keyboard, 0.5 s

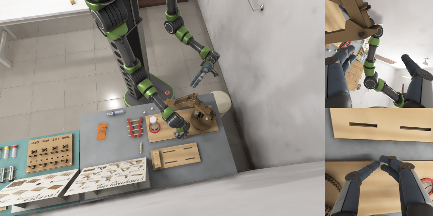R 109 1251 288, -6 96 -28, -95 -14 -28, 0, tips 0 -6 144, 12 10 147, -12 11 146. L 190 964 545, -58 14 -80, 13 -96 -26, 106, tips 0 62 146, 12 -61 147, -12 -61 147. Base. Camera 2096, -1 93 37, 100 1 0

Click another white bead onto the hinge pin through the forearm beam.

R> a23 w17 i3 q19 j6
